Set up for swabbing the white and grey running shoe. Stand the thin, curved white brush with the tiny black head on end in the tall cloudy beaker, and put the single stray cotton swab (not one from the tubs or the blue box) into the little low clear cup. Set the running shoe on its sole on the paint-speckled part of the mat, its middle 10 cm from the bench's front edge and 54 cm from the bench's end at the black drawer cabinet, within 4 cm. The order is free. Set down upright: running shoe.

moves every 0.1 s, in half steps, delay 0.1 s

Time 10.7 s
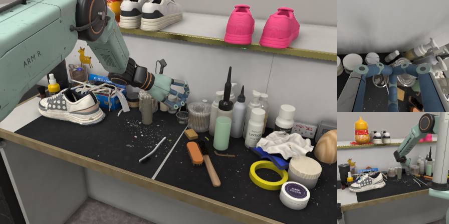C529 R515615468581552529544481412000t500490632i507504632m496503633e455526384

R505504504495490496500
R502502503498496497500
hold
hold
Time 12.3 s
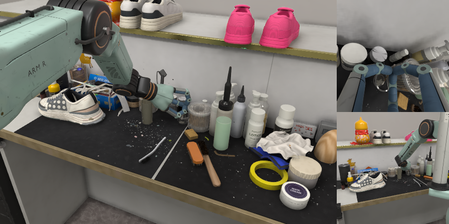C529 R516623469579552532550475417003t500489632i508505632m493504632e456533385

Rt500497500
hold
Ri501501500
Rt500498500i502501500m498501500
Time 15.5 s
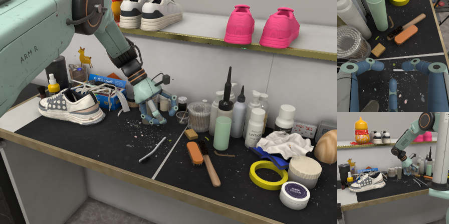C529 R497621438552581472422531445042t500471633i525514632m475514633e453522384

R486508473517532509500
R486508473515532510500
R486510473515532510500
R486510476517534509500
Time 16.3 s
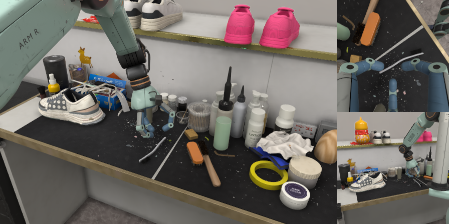C529 R490625427527593475404527498042t500471633i525514632m475514633e460510379

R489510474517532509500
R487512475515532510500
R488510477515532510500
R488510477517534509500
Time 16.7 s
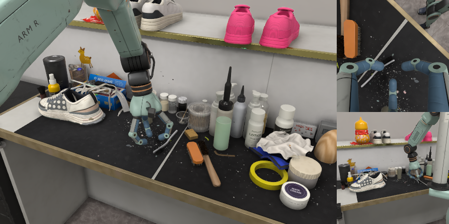C529 R487628422516597481405520524042t500471633i525514632m475514633e463504375

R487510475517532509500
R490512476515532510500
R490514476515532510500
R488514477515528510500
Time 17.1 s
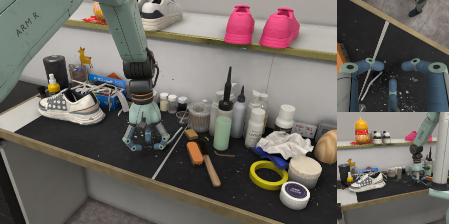C529 R484630417506599491414510549042t500471633i525514632m475514633e466499371

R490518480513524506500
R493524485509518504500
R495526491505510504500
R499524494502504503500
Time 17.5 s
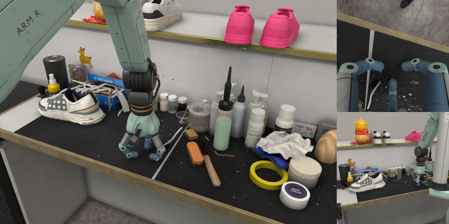C529 R482635413501600499423501563042t500471633i525514632m475514633e469498369

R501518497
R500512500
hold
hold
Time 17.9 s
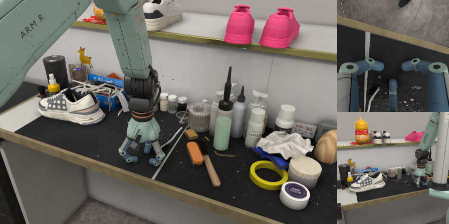C529 R482638412500600500423500564042t500471632i525514632m475514632e470500370

R500500500
R501494502i500501501
R505484509
R512474516499502498500
R525472529
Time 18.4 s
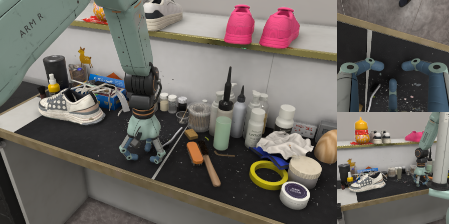C529 R483635414500600500423500564042t500471633i525515633m475514632e470499369

R537474543499502498500
R544486550499502498500
R547500551501502497500
R538514540501502497500
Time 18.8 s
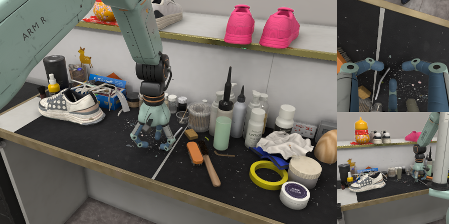C529 R491631423501600499424502566042t500471633i525515633m475514632e471501370

R527522526
R514526512
R505524504
R500516500
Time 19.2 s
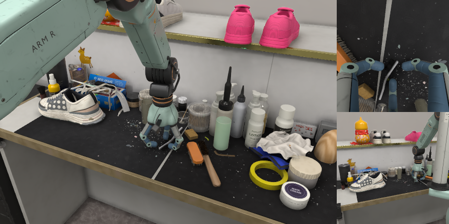C529 R496636428502600499425502566042t500471633i525515633m475514632e473509373

R500510500
hold
hold
Rt500506500i496497500m504498500
hold
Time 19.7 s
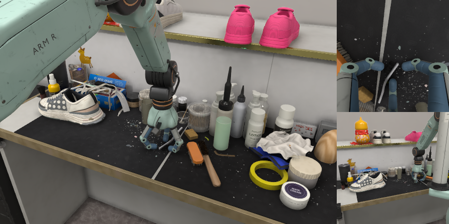C529 R496638428502600499425502566042t500471633i525515632m475514632e474511373

Rm504498500
Rt500503500i496498500m504498500
Rt500502500i496498500m504498500
Rt500503500i496498500m504497500
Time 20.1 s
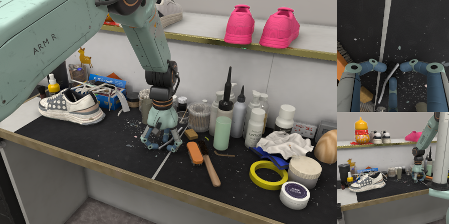C529 R496638428502600499425502566032t500477633i521512632m479512632e474511373

Rt500503500i496498500m504497500
Rt500499500i496498500m504497500
Ri496497500m504497500
Rm504497500
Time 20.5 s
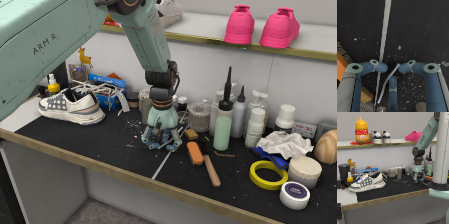C529 R496638428502600499425502566025t500478633i517511632m484510633e474511373

Ri496497500m505497500
Ri496497500
Ri496497500m505497500
Ri496497500m505497500
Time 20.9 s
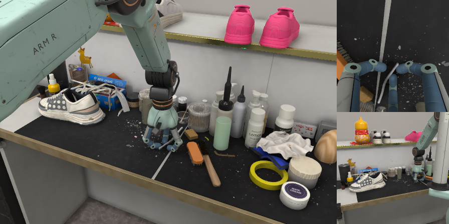C529 R496638428502600499425502566020t500476633i513508633m488508633e474511373

Ri496497500
Ri495497499m505496499
Ri495497499m505496499
Ri495497499m505496499
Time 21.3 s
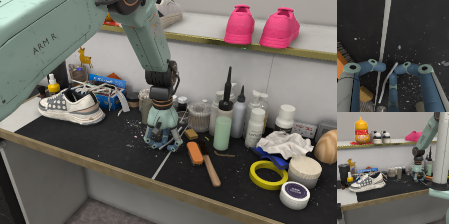C529 R496638428502600499425502566015t500475633i510506633m491506634e473511373

Ri495497500
Rt500505498i498498498m502497497
Rt500508497i496497496m505496495
Rt500510496i493495493m508494493
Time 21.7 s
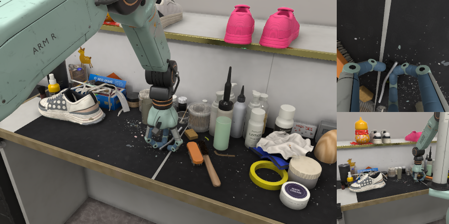C529 R496637428502600499425502566012t500475634i507505634m493505634e473511373

Rt500510496i493494493m509494493
R500498500
R498494501500502500500m508493493
R497486502499504503500
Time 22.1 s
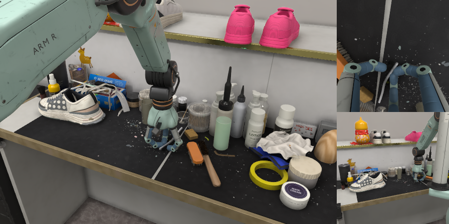C529 R496638428502600499425502566011t500477633i506506633m494506633e474511373

R494476501500506507500
R491466501500512512500
R485458502499518517500
R480452505500522523500
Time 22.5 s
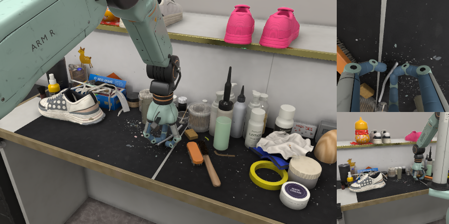C529 R495633428498600499429499570011t500477633i506506633m494506633e474508372

R478452506500524528500
R479454508499526529500
R481454511500526528500
R482454513500526528500
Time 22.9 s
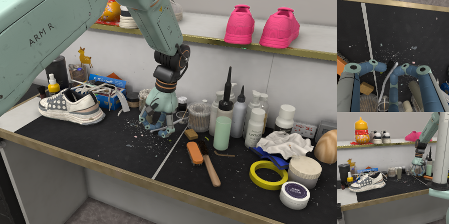C529 R489622430479598501444487582011t500477633i506506633m494506633e476504369

R481454516499526529500
R483454518501526529500
R485456518500526528500
R486456520500526528500
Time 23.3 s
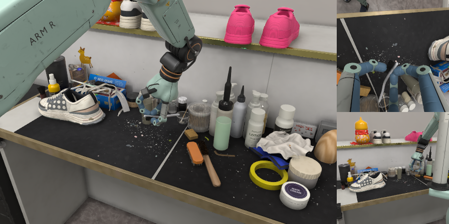C529 R485612433460591507465478591011t500477633i506506633m494506633e478502366

R486460523500526528500
R486460523500526528500
R488462523501526529500
R489462525501526529500
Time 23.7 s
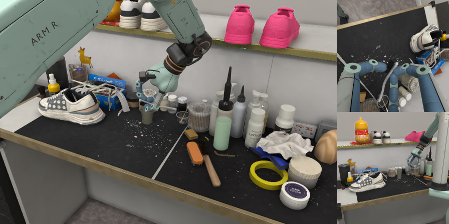C529 R481602438445582517489473596011t500477633i506506633m494506633e480502365

R491466524500526528500
R492466526500526528500
R493468527500526528500
R493470527500526528500
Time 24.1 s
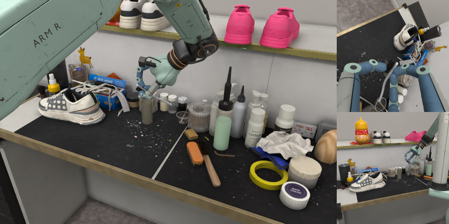C529 R479594444434569529514473595011t500477633i506506633m494506633e482503364

R493472527500526528500
R495474526500526528500
R497476525500526528500
R498478524500526528500
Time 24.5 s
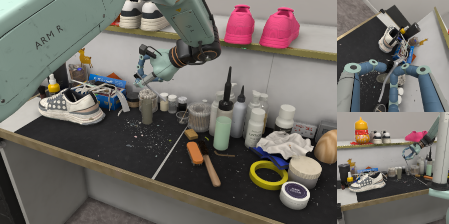C529 R477587451428554543538479590011t500477633i506506633m494506633e484504363

R499480526500526528500
R499484526502526527500
R501486525502526527500
R503488524500528528500
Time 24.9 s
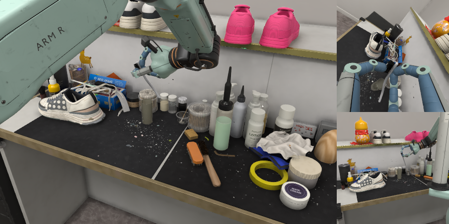C529 R477582457428539558558489580011t500477633i506506633m494506633e485504363

R503492524500528528500
R504494523500526528500
R505496520500526528500
R507500519500526528500
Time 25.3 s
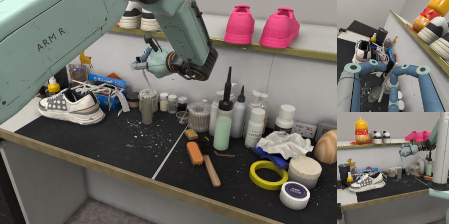C529 R478580463435525572575503567011t500477633i506506633m494506633e485505363

R509502518499526526500
R510506517500524523500
R511506514501520521500
R511508510502514515500
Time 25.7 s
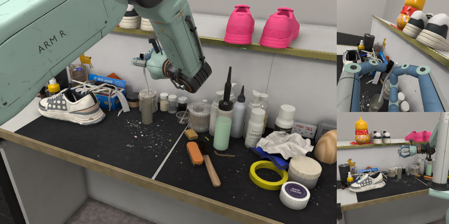C529 R480580467446513583584519551011t500477633i506506633m494506633e484507365

R509506507501510509500
hold
hold
hold
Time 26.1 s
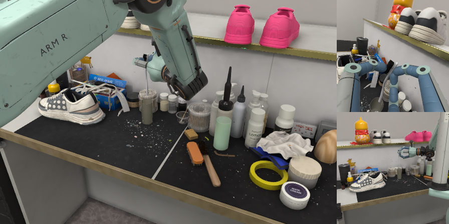C529 R482581469452509587586526545011t500477633i506506633m494506633e484509365

R497504499
R497512499499500498500
R496526498496500498500
R496538498496500498500
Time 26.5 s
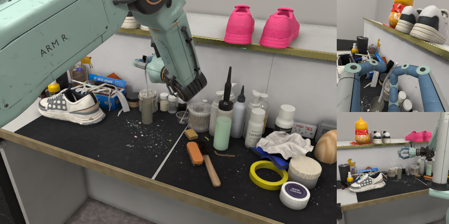C529 R481583469452510587586525545011t500477633i506506633m494506633e484509366

R497552499
R497564499499500498500
R500566500
R500560500
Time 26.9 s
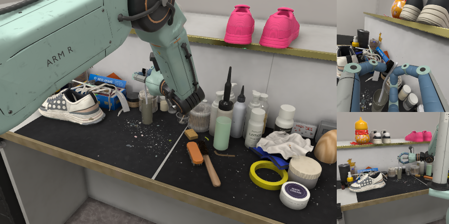C529 R481595468452512587586525544011t500477633i506506633m494506633e485516368

R500548500
R500534500
R500520500t500507497i497496496m503496495
R500510500t500505498i505500498m495500498
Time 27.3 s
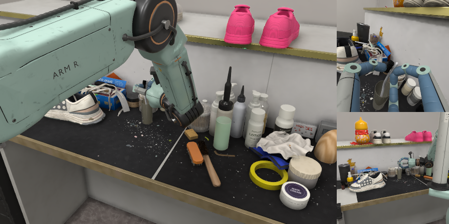C529 R481604468452512587586525544011t500477633i506506633m494506633e486525370

Rt500503499i510503500m490503499
Ri511503500m489503500
Rt500503500i510502501m490503501
Ri507502500m493502500
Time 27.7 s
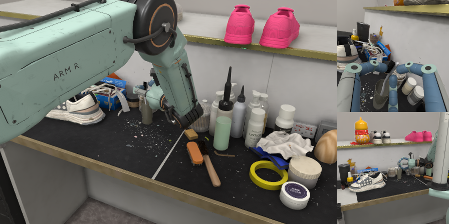C529 R481605468452512587586525544022t500479633i515510632m485510632e486526370

Ri503501500m494501500
Ri499500500
Rt500499499m498500500
Rm502499500
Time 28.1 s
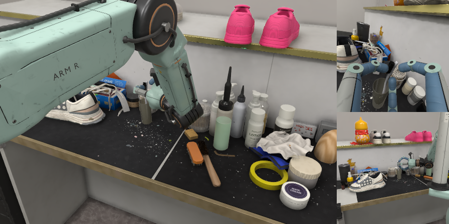C529 R481605468452512587586525544027t500481633i519511632m479511632e486526370

Rt500493500i504503500m498502500
R502496496m498502500
R503490493
R504482491497500499500i502501500
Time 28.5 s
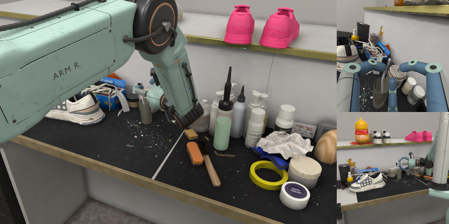C529 R481604468452512587586525544034t500475633i521513633m478512632e486526370

R503476489495500499500
R498472485490500495500
R492468486485500490500
R482466490477498488500
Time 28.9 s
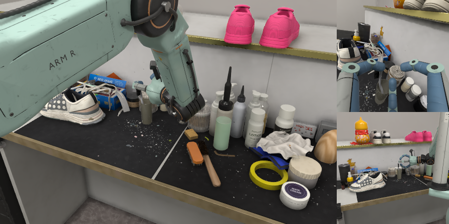C529 R481599465453518586587524543037t500474633i522513633m477513632e486518368

R473468493470498485500
R466470495468500482500
R461472498468500482500
R458474500468498482500
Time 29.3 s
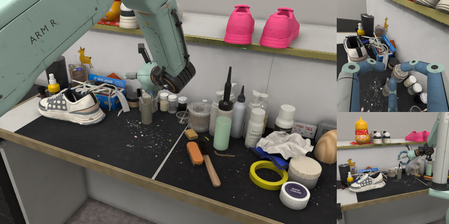C529 R475593463456542580590523538037t500474633i522513633m477513632e480501365

R453478500468498482500
R447480501468500482500
R444482503466500483500t500494501i508505504m492505504
R438486505466500483500t500489508i518510514m482511514
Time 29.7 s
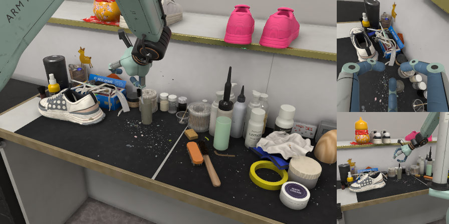C529 R464589463463565566592519533037t500473633i522513633m477513632e469489363

R432492508468500482500t500469513i528516513m473516513
R427498511468498482500t500468511i528516508m472516508
R424504513468498482500t500462506i529517503m471517503
R421512512466500483500
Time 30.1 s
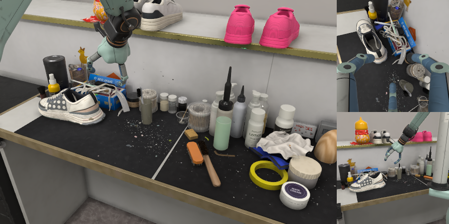C529 R450588465472583548594514531103t500442646i552530647m448530646e457484364

R418518512466500483500t500482500i515508500m485509500
R417526513467500480500
R413532515467500480500i503502499
R411540519471502483500
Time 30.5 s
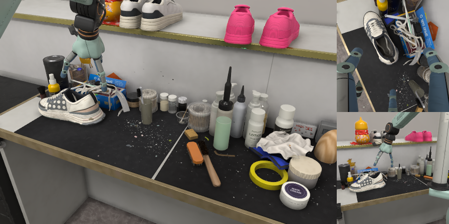C529 R432593467485595526596508528142t500419647i571541647m429541647e444491373

R414544519472500484500
R421544517475500485500
R436538513479500489500
R457526510487500494500
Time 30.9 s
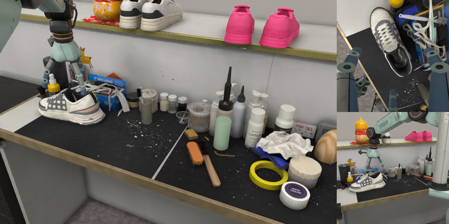C529 R414602470497600505596502527142t500418647i571541647m428541647e429511383

R477514504493500497500
R491506501
R498502501
hold
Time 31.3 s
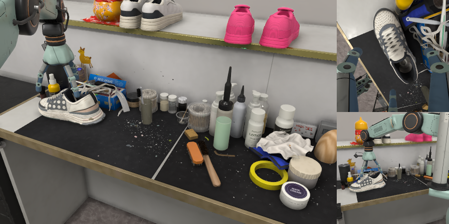C529 R410605471499600500596501527142t500418647i571541646m429541647e423524386

hold
R500506500
R503514501499500498500
R503528501
R503540501499498498500
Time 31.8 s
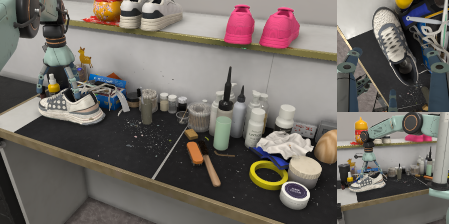C529 R410607471500600500596500527142t500418647i571541646m429541647e423526387

R503550501
R500556500
R500556500
R500552500t500505500i496497500m505497500
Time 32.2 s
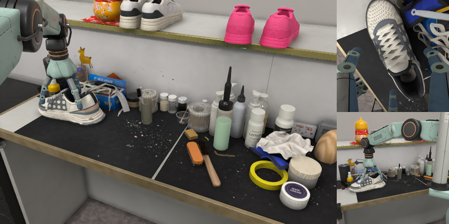C529 R410618471500600500596500528142t500418647i571541646m429541647e422533388

R500542500
R498530501i496497500
R500520500t500503500i496498500m503498500
R501510502t500503500i496498500m503498500
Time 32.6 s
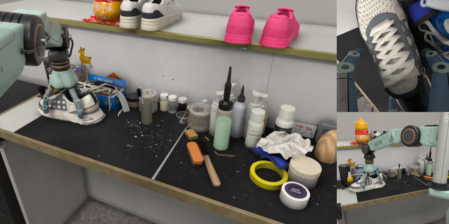C529 R410627471500600500596500528137t500423647i566538647m434538647e422540388

R500504500
Rt500503500m502499500
Rt500501501i496498501m503498501
Rt500501500i499500500m501500500
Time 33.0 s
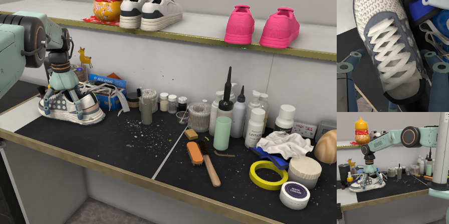C529 R410628471500600500596500528129t500427647i562536647m437536647e422541388

Rt500502500i495497501m504498501
Rt500503499i497498499m502499499
Rt500504499
Ri502501500m501499499
Rt500503500i503502500m503498499
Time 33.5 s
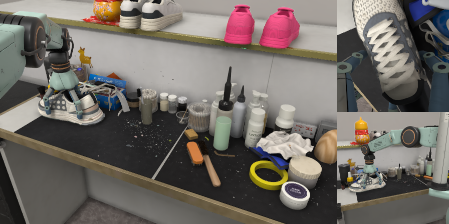C529 R410628471500600500596500528121t500432646i560535647m441534647e422541388

Rt500503500
Rt500503500m504498500
Rt500503500m504497500
Rt500503500m505497500
Rt500501500
Rt500497500m505498500
Rm505498500
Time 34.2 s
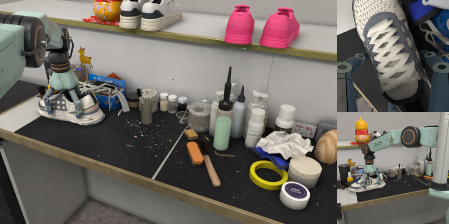C529 R410628471500600500596500528114t500436647i561536647m447530646e422541388

Rm505497500
Rm505497500
Rm505497500
Rm505498500
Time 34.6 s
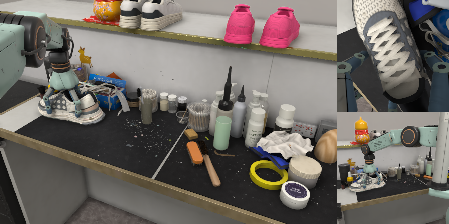C529 R410628471500600500596500528113t500433647i561536647m452527646e422541388

Rm505498500
Rm505498500
Rm505497500
hold
Rm505498500
Rm505498500
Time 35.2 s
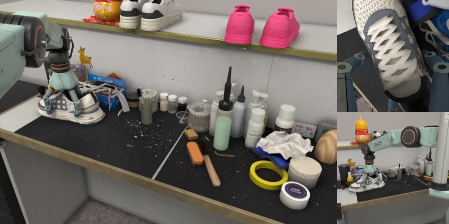C529 R410628471500600500596500528109t500433647i562536647m458524646e422541388

Rt500505500i497498501m503499500
Rt500515501i484491503m514492498
Rt500524499i471483501m524486493
Rt500527498i464479498m531483489
Rt500518498i465482498m530487490
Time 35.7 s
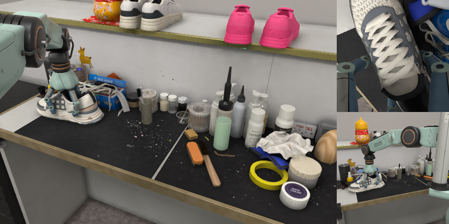C529 R410628471500600500596500528088t500451647i558530648m462516646e422541388

Rt500516497i463483495m531490489
Ri462483495m528493490
R500496500i463483495
R502490499m526495490
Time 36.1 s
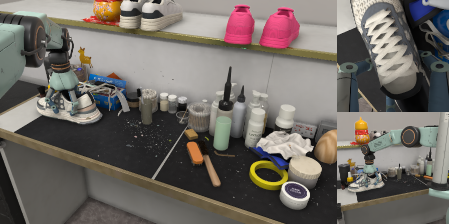C529 R410628471500600500596500528077t500457646i556528647m467510644e422541388

R508484493
R517478485
R532472471m526496491
R546470456
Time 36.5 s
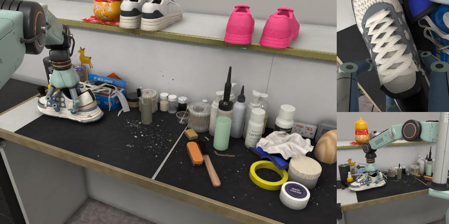C529 R413624469500600500596500528076t500458646i556528647m467509644e423534388

R558472442i465483495
R567476434
R570480430
R572484429
